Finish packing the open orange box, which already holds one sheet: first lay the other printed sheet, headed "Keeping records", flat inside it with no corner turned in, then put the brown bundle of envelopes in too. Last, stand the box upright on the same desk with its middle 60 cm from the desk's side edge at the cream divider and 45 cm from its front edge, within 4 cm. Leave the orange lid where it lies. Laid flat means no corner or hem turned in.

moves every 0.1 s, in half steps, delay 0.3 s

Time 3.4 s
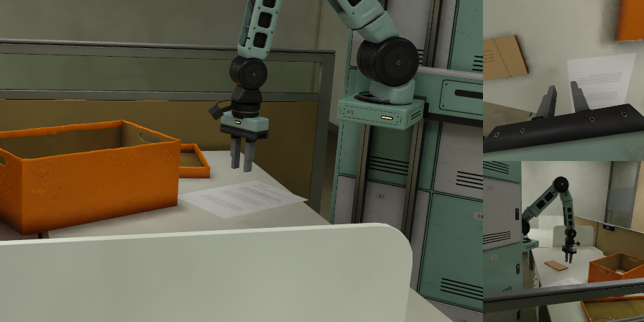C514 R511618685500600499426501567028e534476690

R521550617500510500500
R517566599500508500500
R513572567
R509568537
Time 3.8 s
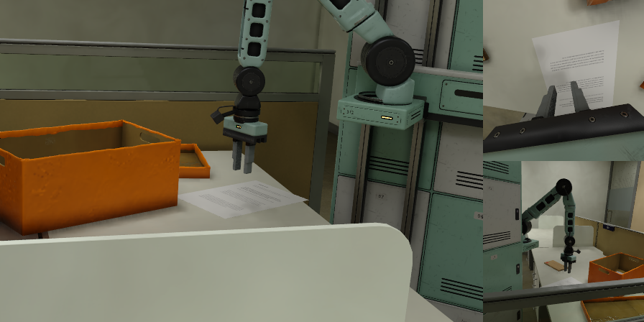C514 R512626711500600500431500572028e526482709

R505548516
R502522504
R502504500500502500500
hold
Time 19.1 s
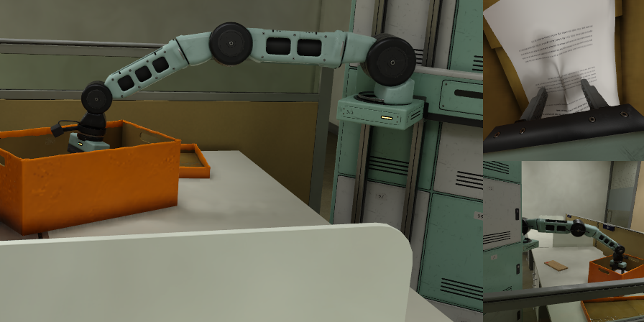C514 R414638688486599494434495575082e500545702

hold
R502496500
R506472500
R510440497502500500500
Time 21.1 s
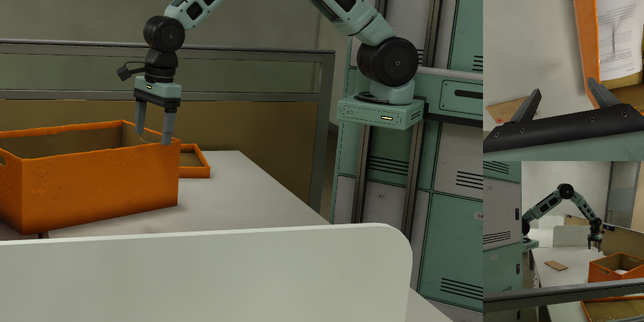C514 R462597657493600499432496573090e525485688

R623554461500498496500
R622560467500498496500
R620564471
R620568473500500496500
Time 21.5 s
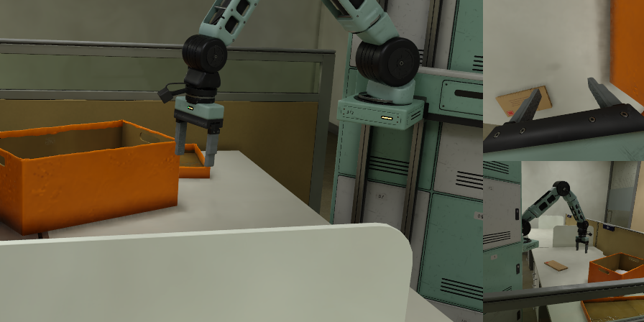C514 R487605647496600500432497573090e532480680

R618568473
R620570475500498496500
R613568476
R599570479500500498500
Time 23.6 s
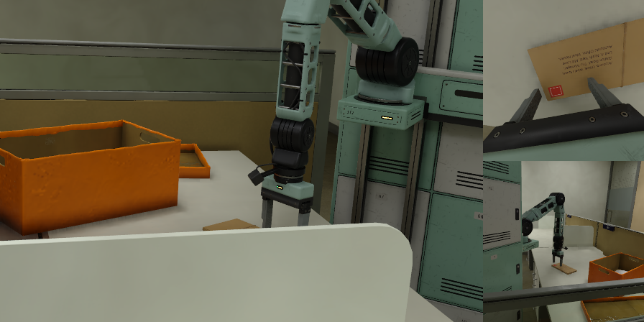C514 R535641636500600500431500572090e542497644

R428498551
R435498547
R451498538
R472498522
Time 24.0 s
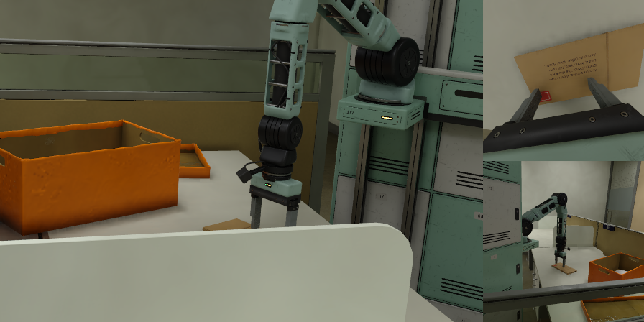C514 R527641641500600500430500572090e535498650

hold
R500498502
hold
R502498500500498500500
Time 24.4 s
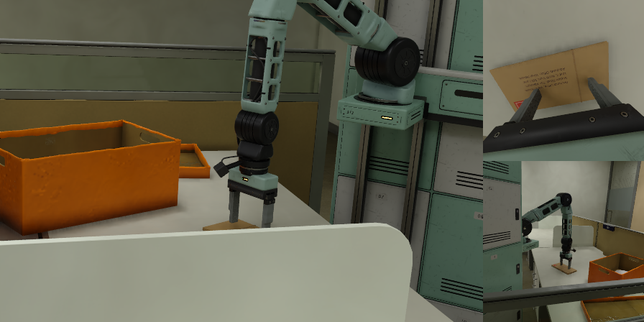C514 R516641648500600499430500572090e528498659

hold
R502498500500500500500
R502504502
R502518504
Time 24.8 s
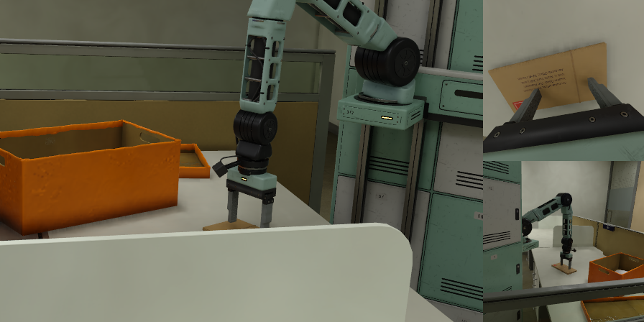C514 R516641649500600500430500571090e527498660

R502526506
R502526504
R502524502
R502522502
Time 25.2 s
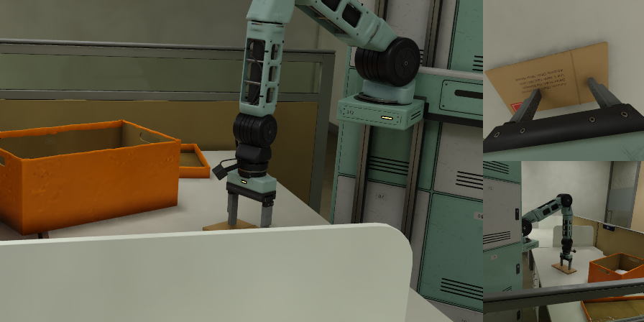C514 R516644649500600500430500571090e526501658

R510518497500496500500
R521514488500492500500
R538514477500486500500
R546514471500484500500
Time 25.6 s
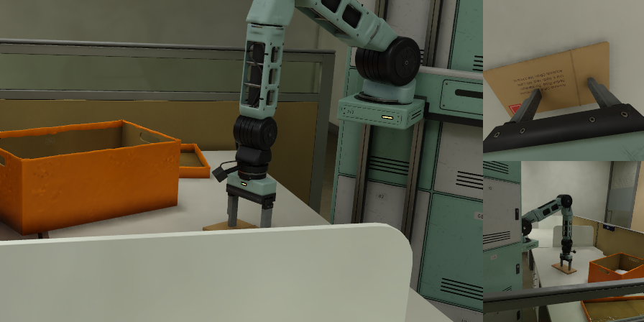C514 R516644649500600500430500571090e527501658

R554514466500480500500
R558512466500480500500
R558512466500480500500
R556514466500480500500
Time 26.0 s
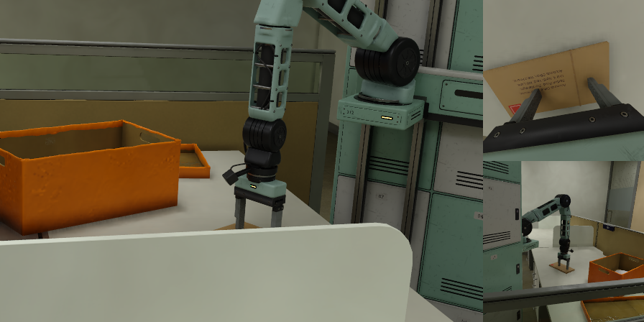C514 R522644645500600500424500565090e530501654

R556514466500478500500
R556514466500478500500
R556512466500480500500
R556512466500480500500
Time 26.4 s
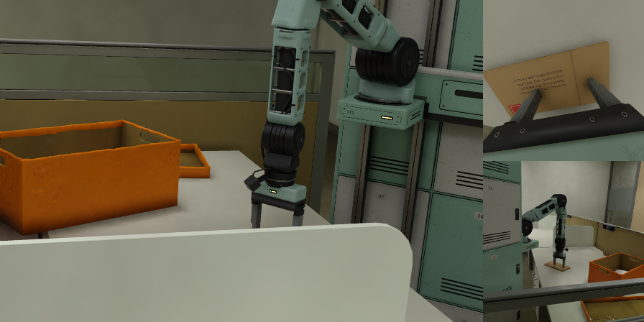C514 R533644637500600500415500553090e540500644

R556514466500480500500
R556514466500480500500
R556514468500480500500
R556512468500480500500
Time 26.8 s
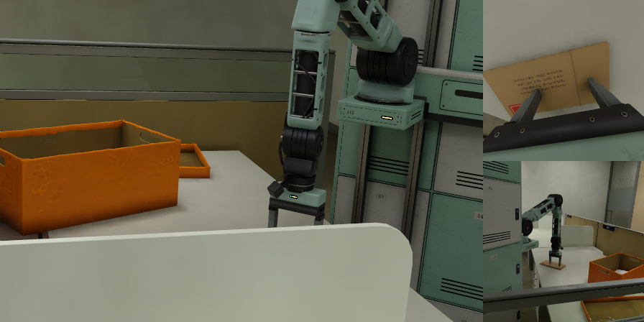C514 R542644631500600500410500543090e546500639

R556514466500480500500
R556514466500480500500
R556514466500480500500
R556514468500480500500
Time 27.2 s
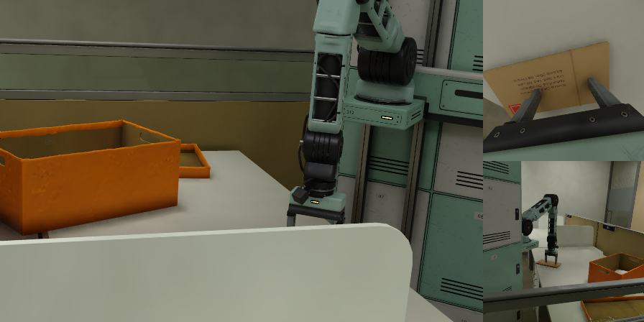C514 R553644624500600500405500530090e557500632

R556514468500480500500
R556514468500480500500
R554514468500482500500
R546514473500484500500
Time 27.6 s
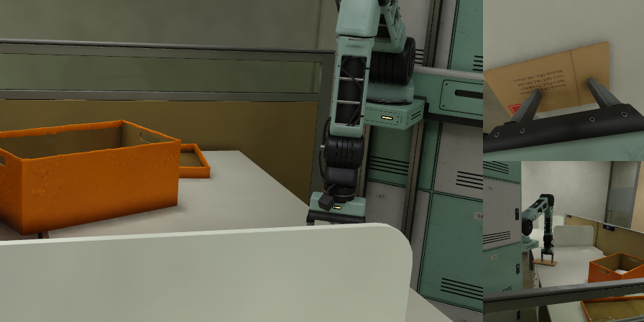C514 R561644618500600500402500520089e564501629

R535514479500488500500
R521514490500492500500
hold
hold
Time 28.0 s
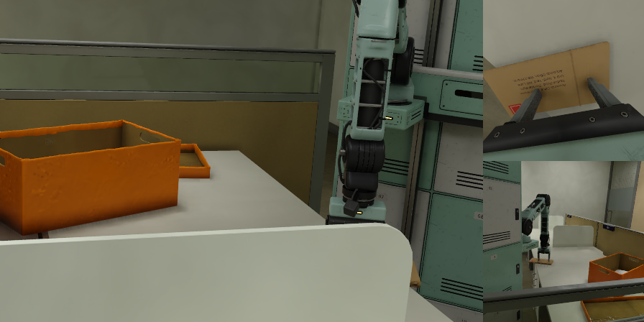C514 R570644613500600500400500509089e572501626

R512486499501498508500
R520462499501498516500
R530452496502500526500
R536460497502502532500
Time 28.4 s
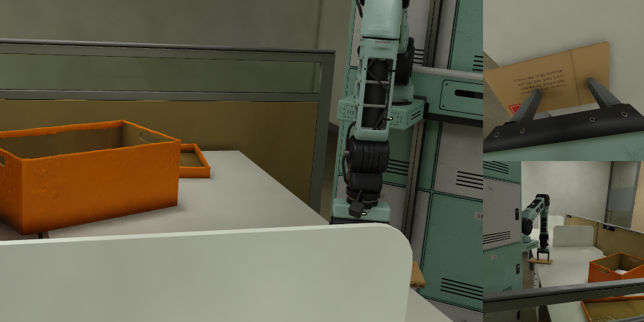C514 R571644612500600500400500507090e574501625

R544468495503500536500
R552474494503500540500e696516522
R562482495503500542500e691532534
R570484495503500544500e682544547
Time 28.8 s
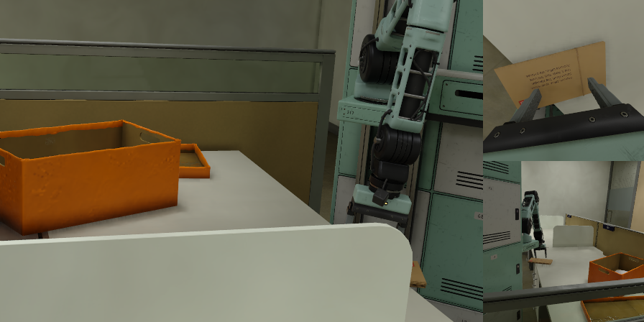C514 R577636611482598502402482507090e597496625

R580484494504500550500e679558563
R592482493504500556500
R592490493505500562500
R582502494505500562500
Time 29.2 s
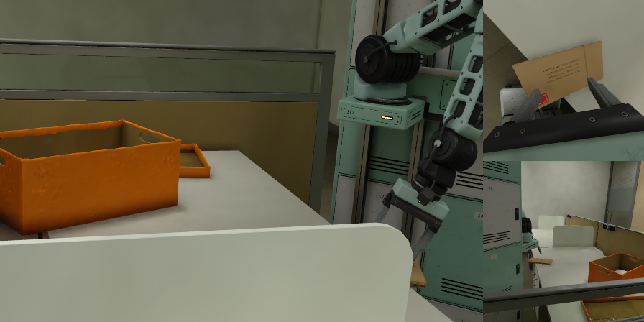C514 R592632610451587504413451507090e643503635

R560526498505500562500
R542548499505500562500
R522560500507500562500
R506558502506500560500
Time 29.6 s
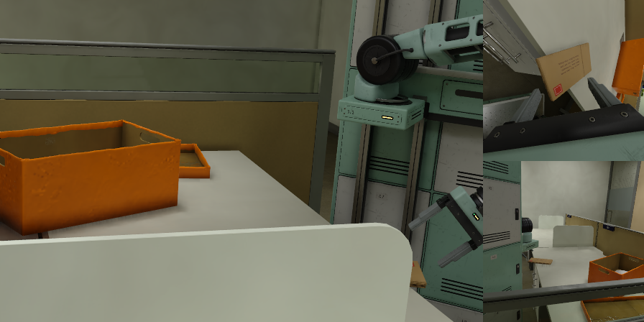C514 R607631608423564505436423505090e664518646

R472546504506500556500
R442530506504500550500
R428514507503500540500
R436506507502500530500
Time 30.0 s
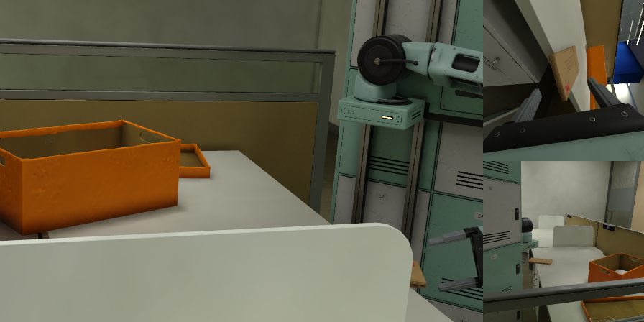C514 R611642608404527507473404502090e674552651

R462502505501500516500
R484500503
hold
hold
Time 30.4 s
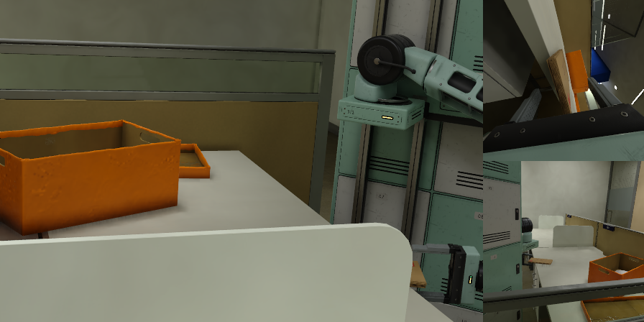C514 R598645609400501508499400500090e670573651

hold
hold
hold
R500500500
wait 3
R500500502500500502460
R500500502500500502460
R500498502500500500460
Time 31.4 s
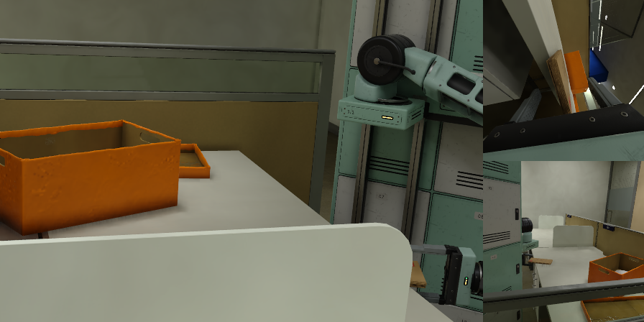C514 R597645609400500507500400500090e669575651

R500498500
R500498500500500500460
R500500500500500500460
R500500502500500500460
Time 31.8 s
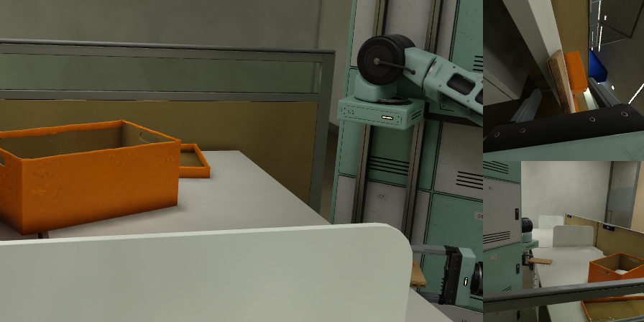C514 R597645609400500507500400500073e669575651

R500500502500500500460
R500498502500500500460
R500498500500500500485
hold
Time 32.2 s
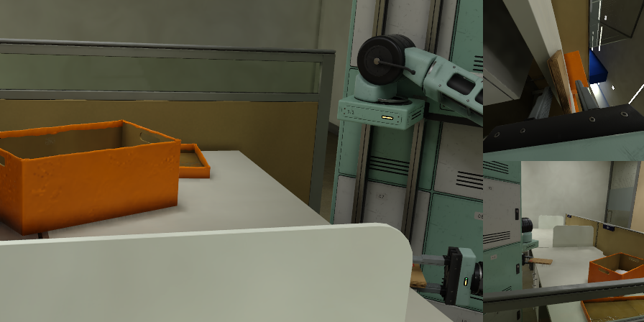C514 R597646609400500507500400500014e669575651

hold
Re505508510
Re512524529
Re517536547
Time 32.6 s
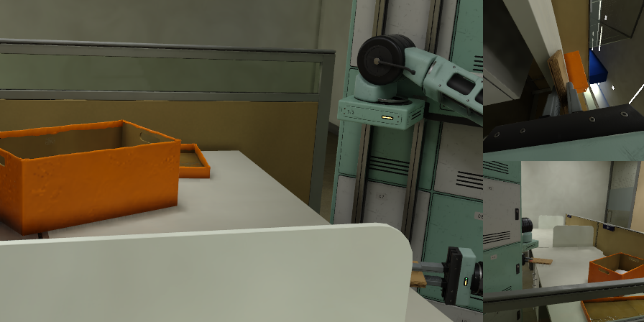C514 R597646609400500507500400500013e669575651

Re516544551
Re512546553
R498486502e511528539
R490456503
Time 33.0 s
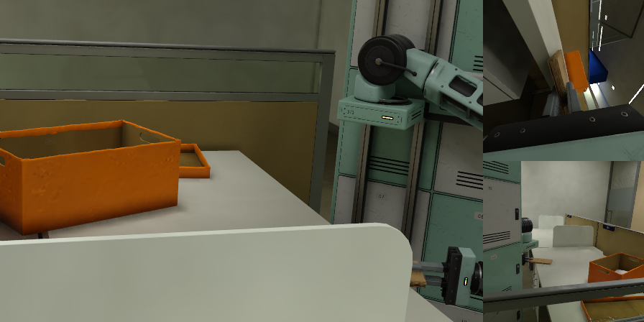C514 R597645609400500508500400500013e671579656

R478424504
R464400503
R444392504500498500500
R416400506500496498500
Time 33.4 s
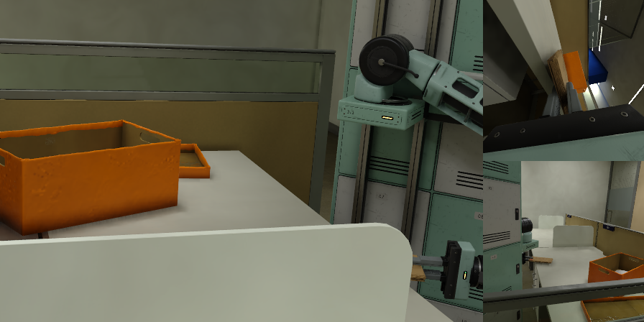C514 R595638610400500507500400500013e675580664

R396418508502494496500
R382434507502492494500
R376444505502492494500
R372448505502492494500
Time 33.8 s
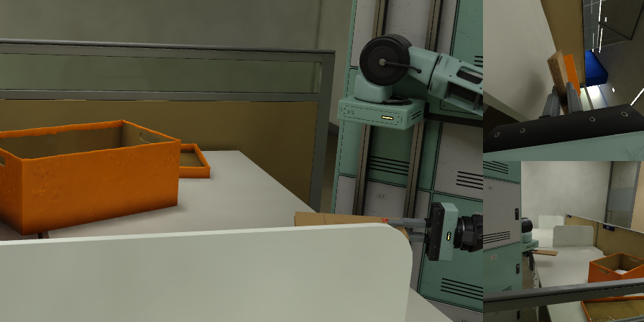C514 R582621610400502505498400500013e679570665

R372448505502492496500
R372448507502492494500
R374450507502492494500
R372450505502492494500
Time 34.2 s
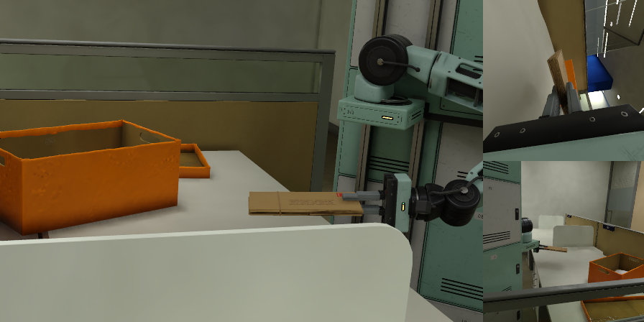C514 R558609611400507500493400499013e676566658

R374450507502490494500
R370450512502490494500
R375452517502490494500
R373454523502490494500
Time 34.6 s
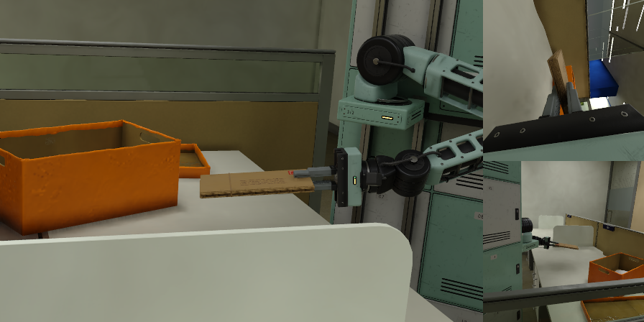C514 R532599611401512495488401497013e668566646

R374456529502490494500e390516428
R375458539501490492500e376508429
R377460547501488492500
R382464557503486490500
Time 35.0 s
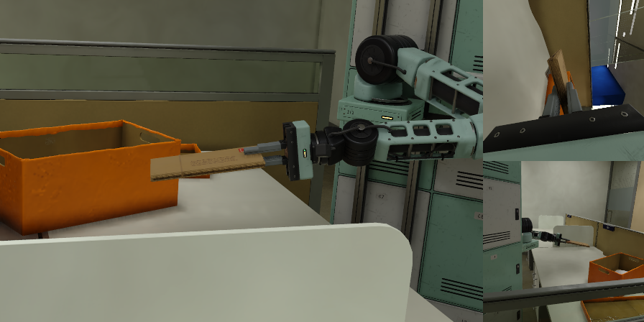C514 R507590615402517488483402495013e651570631

R384468563503486490500
R387470572503486490500e331502466
R393474578503486490500e330500480
R398478586503486490500e325492495
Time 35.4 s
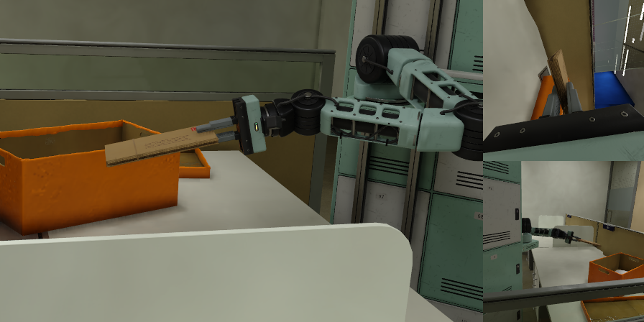C514 R483583624405525480477403491013e626570618

R403480593501486490500e322482509
R407484599501486490500e323478525
R413488603503486488500e327476543
R420490606503484488500e332476558
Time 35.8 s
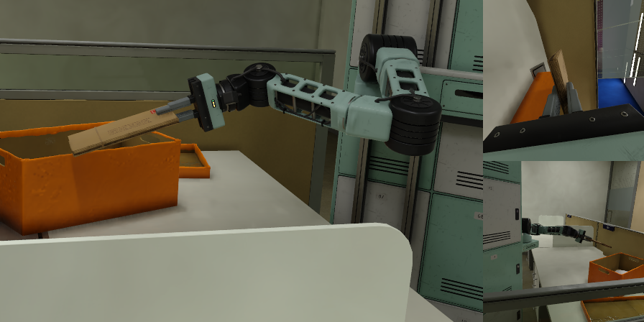C514 R461578639410532472470406486013e592569612

R424490608501484488500e341474572
R424490610501486488500e352478585
R426490608503486490500
R429490601503486490500
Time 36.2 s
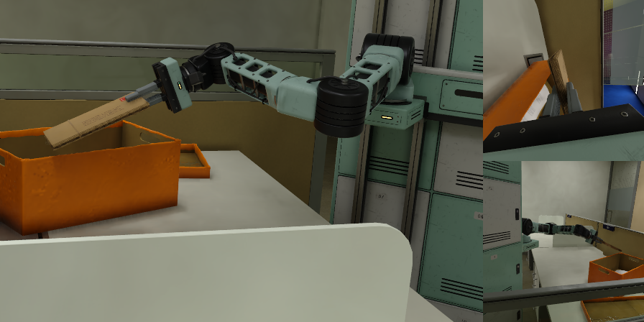C514 R443577659416541463464409481013e557564620

R438492591501488492500
R451490574501492492500
R468494553502494496500e452492560
R486494525e476500532
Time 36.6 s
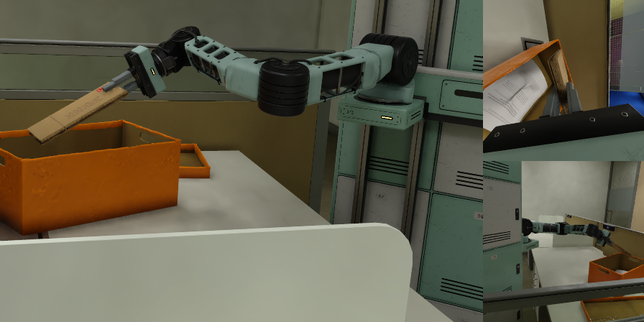C514 R428576680424549456458413475013e529559638

R497496508e493504511
hold
hold
hold
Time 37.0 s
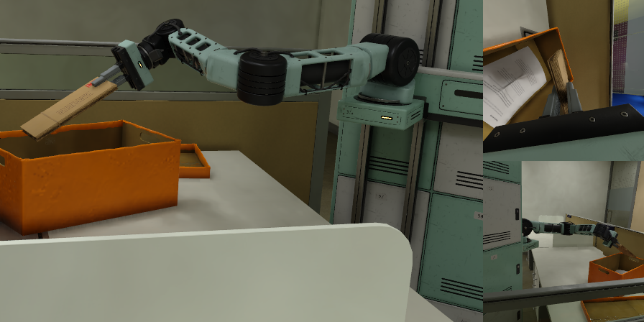C514 R422575689428551454457414473013e518556650

hold
R504496500
R506494498
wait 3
R498518498502500494500
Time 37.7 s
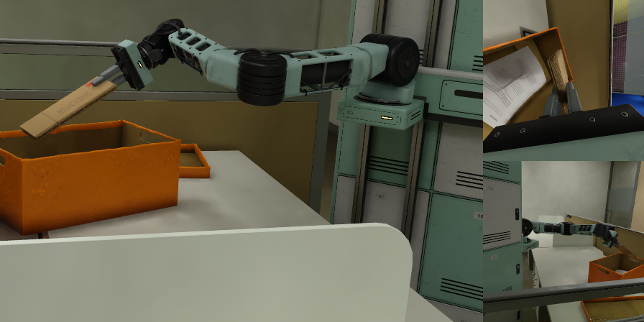C514 R422575688427551454457414473013e518556650

R490540495505500490500
R483562493509500485500
R483572491511500483500e497536512
R483582491513500481500
